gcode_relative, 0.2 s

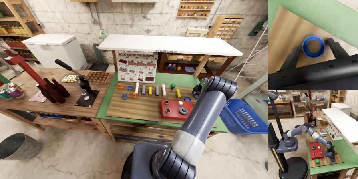R 628 -375 34, 25 -23 -94, -71 -70 -1, 76. Base. Camera 21 161 703, 68 8 -73, 11 -99 0

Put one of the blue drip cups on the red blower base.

G91 G1 X0.1 Y-0.1 Z-2.3
